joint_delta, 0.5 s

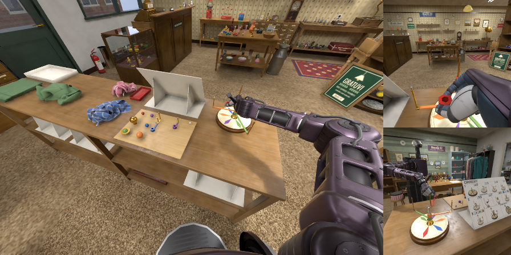R joints 79 59 -94 91 20 -46 132, 652 -308 173, 62 33 -71, 60 -78 16, 9, tips 15 25 104, 12 56 105, 5 38 53, -8 36 47, -18 35 43. Torso joints 689. Base. Head -10 47. Camera 130 -17 590, 67 -12 -73, -17 -98 0

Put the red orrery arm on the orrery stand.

R539485476340573562447491t502529487i506470486m500500499r500500500l501499501 T498 B500500500
